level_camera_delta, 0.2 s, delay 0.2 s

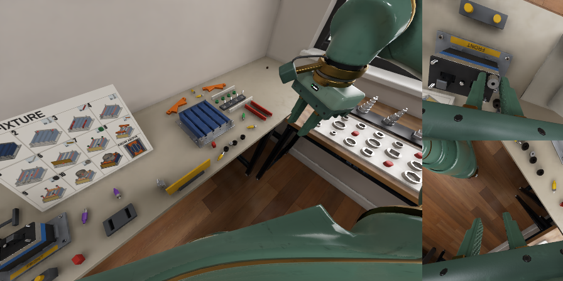R 218 255 244, 0 100 0, -22 0 98, 34. L -566 452 -42, 0 100 -1, -71 0 -70, 23. Base. Camera 552, 0 80 61, 100 0 0

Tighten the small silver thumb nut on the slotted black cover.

R500500500 L500501500501571499489 B500500500
